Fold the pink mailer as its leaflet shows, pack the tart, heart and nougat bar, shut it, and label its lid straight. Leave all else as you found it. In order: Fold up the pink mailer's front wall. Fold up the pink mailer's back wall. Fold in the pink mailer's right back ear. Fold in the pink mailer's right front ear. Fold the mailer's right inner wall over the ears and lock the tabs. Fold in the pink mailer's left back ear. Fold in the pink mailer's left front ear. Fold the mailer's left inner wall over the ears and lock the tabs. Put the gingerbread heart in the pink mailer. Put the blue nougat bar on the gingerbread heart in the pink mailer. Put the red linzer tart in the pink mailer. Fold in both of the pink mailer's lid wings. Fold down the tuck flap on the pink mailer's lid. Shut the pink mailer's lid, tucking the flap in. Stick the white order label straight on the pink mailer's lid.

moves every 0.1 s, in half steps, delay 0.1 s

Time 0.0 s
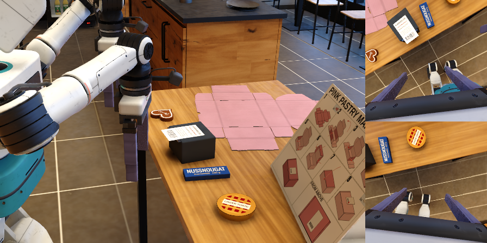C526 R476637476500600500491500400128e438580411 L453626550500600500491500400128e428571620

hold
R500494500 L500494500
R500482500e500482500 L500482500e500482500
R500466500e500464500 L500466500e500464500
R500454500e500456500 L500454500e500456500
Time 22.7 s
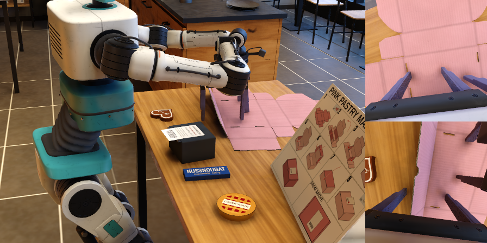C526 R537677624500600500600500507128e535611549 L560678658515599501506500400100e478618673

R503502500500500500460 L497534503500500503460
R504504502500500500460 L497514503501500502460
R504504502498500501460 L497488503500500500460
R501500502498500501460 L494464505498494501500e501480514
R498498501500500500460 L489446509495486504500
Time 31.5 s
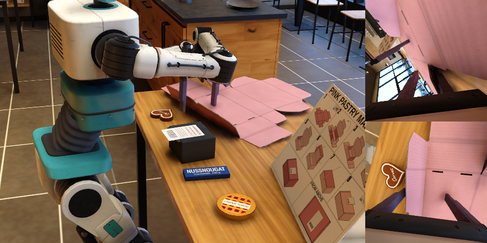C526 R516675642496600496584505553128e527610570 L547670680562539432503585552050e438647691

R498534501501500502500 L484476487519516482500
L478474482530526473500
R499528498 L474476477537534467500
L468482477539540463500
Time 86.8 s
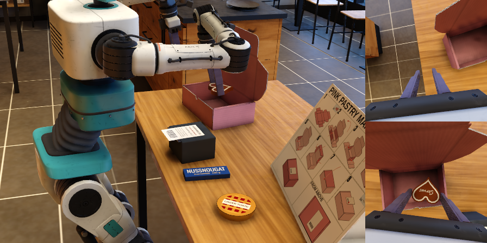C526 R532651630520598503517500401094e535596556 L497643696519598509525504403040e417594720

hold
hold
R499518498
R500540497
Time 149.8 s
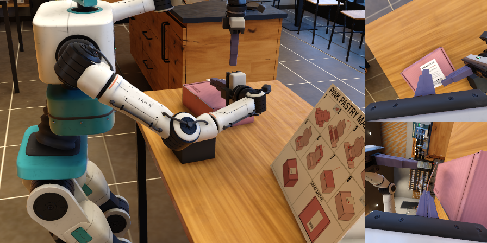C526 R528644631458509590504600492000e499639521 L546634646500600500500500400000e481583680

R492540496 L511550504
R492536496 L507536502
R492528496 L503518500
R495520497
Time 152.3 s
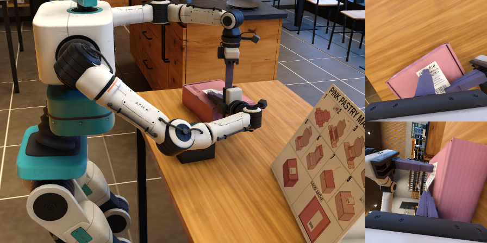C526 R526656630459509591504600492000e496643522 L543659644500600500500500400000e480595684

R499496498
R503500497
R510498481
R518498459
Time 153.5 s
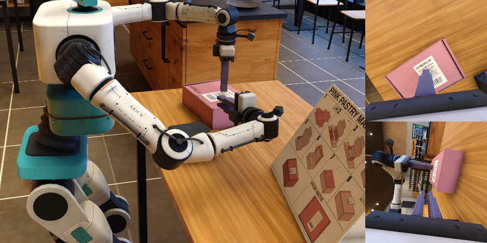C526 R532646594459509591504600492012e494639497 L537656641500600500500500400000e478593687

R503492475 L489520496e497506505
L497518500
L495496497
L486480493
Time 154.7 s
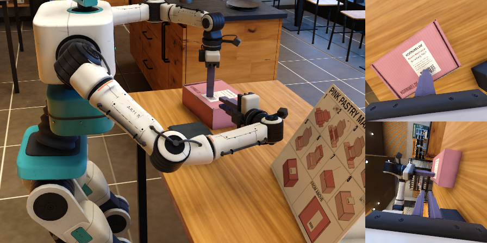C526 R532644587458509590504600492012e493638493 L526660636500600500500500400000e474595691

hold
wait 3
R501502502
hold
hold
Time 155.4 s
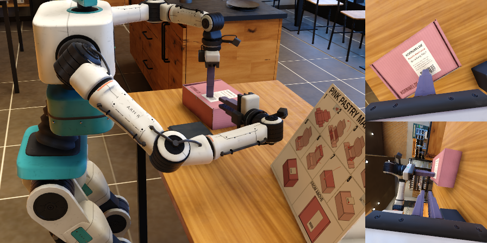C526 R532644587458509591504600492012e493638493 L526660636500600500500500400000e474595691

hold
R502500499500500500540 L500482500500500500540
R502500499500500500540 L497452505500500500540
R500500500500500500540 L482422520500500500540e484458515
R500500500500500500540e502496499 L464410535498500501540
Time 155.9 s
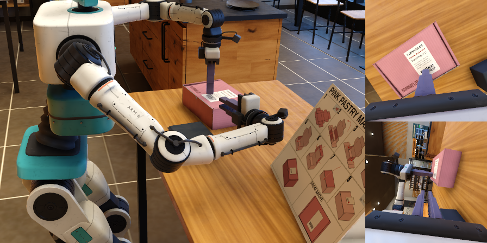C526 R532644587458509590504600492012e493638493 L526655637500600500500500400000e474593691

R500498500500500500540 L449408552498500501540
R500500500500500500524 L442416558500500500536
L450438549501500502500
L467458532
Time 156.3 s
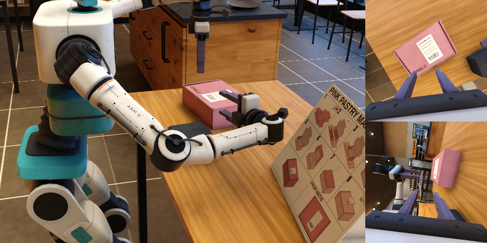C526 R532644587458509590504600492052e493637493 L515635647501600500500500400070e464584700

L484478515
hold
hold
L501502502
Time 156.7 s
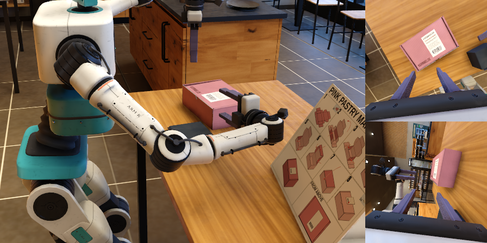C526 R532644587458509590504600492070e493637493 L511629651500600500500500400070e460582703

hold
hold
hold
hold
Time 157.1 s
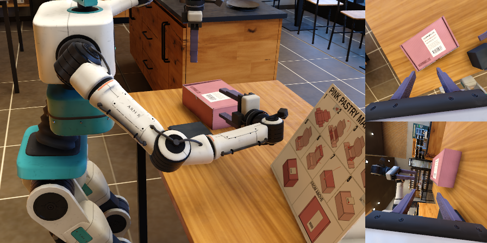C526 R532644587458509590504600492070e493637493 L511629651500600500500500400070e460582703

hold
hold
hold
hold
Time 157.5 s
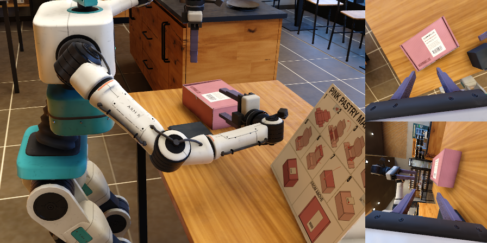C526 R532644587458509590504600492070e493637493 L511630651500600500500500400070e460582703

hold
hold
hold
hold
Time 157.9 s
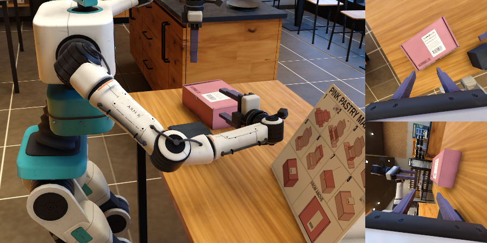C526 R532644587458509590504600492070e493637493 L511630651500600500500500400070e460582703

done
